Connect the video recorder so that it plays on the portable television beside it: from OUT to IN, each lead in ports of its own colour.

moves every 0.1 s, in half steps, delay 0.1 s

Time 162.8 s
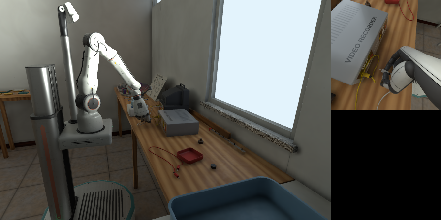C517 R472628607524585548519544412000t524553654i526579656m509564589r486561579l469559572e397488552

R532494506494498530500
R534494508496496528500
R532496506498496522500
R526498504498498512500
R520498504
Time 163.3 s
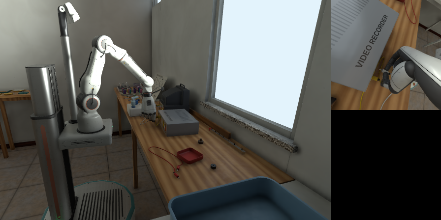C517 R479627609502589545510544411000t524553654i526579656m509564589r486561579l469559572e408492557

R514498502500500500500
R508498500
R506500500
R504498500
R506498500
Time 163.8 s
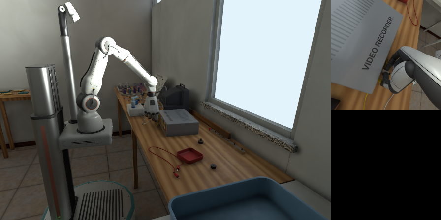C517 R482627609501590544510544411000t524553654i526579656m509564589r486561579l469559572e409493559

hold
hold
R502498500
hold
hold
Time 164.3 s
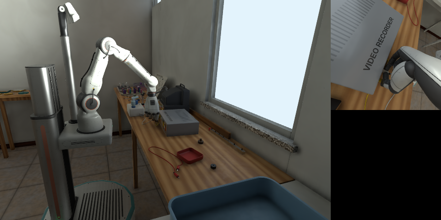C517 R483627609501590544510544411000t524553653i526579656m509564589r486561579l469559572e410493559

R504498500
R506498500
hold
hold
R506498500500504496500t504516492i503483490
R508498502502510494500t505521489i505479487
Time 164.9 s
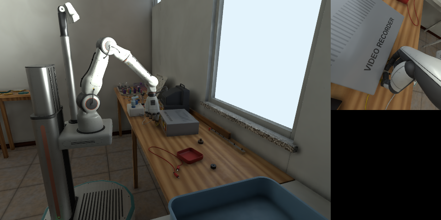C517 R484627609503590544509544411000t524554653i530579656m509564589r486561579l469559572e410493559

R510496504502512494500t503522488i501478486
R514494506502512494500t504523488
R512498504502512494500i504478486
R514498504502512494500
R516498504502512494500
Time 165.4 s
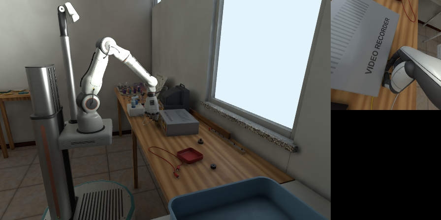C517 R486627610512589545501545411000t520554653i526579656m509564589r486561579l469559572e410493559

R518498504502512494500
R514498504
hold
hold
R506498502500496498500t508519490i504480488m500501499l500500499
R502498500498490494500t507515493i503483492
